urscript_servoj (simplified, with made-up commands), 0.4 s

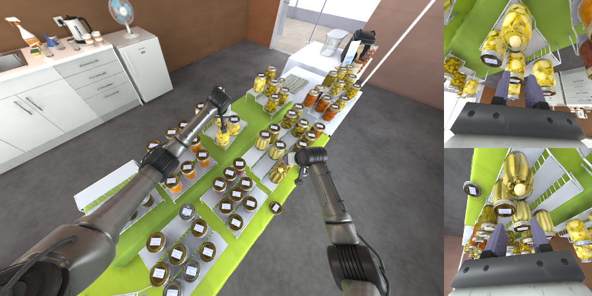R joints 52 12 -45 62 39 -73 5, 701 -104 273, 38 19 -91, -44 90 0, 44. L joints 55 19 -29 66 19 -92 40, 722 295 373, 38 19 -90, -44 90 0, 29. Torso joints 503. Base. Head 27 55. Camera 224 33 901, 51 26 -82, 45 -89 0
right: servoj([0.9098, 0.2040, -0.7838, 1.0795, 0.6732, -1.2662, 0.0894])
right: rq_move(136)
left: servoj([0.9639, 0.3250, -0.5014, 1.1445, 0.3349, -1.6025, 0.7068])
left: rq_move(175)
set_torso([0.503])
set_base([0.000, 0.000, 0.0000])
set_head([0.4694, 0.9614])

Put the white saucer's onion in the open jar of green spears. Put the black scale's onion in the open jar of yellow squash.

right: servoj([0.9136, 0.2364, -0.7694, 1.1429, 0.6887, -1.3164, 0.0971])
right: rq_move(93)
left: servoj([0.9645, 0.3437, -0.4889, 1.2098, 0.3458, -1.6643, 0.7083])
left: rq_move(92)
set_head([0.4666, 0.9639])
